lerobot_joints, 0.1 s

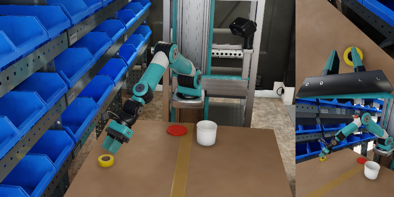R joints 19 47 82 10 4 -171, 857 -367 693, 62 -40 -67, -55 -83 -1, 33. Torso joints 372. Camera 2025 8 1454, -90 -17 -41, -18 98 -1
{"j1.pos": 19.1, "j2.pos": 46.9, "j3.pos": 81.7, "j4.pos": 10.2, "j5.pos": 4.1, "j6.pos": -170.6, "grip.pos": 35, "t1.pos": 371.8}

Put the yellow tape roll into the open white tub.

{"j1.pos": 19.0, "j2.pos": 48.5, "j3.pos": 80.6, "j4.pos": 10.3, "j5.pos": 3.7, "j6.pos": -170.4, "grip.pos": 35, "t1.pos": 371.7}
